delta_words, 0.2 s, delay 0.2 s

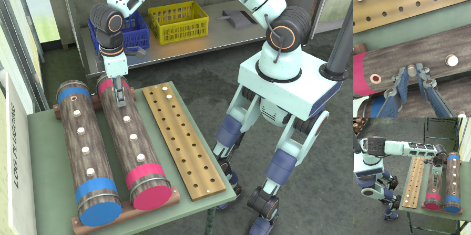R -184 729 812, -1 100 0, 35 0 -94, 18. Base. Camera 887, 0 71 70, 100 0 0

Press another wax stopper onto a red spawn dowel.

R down 18 tipaway 0 close 18 B500500500
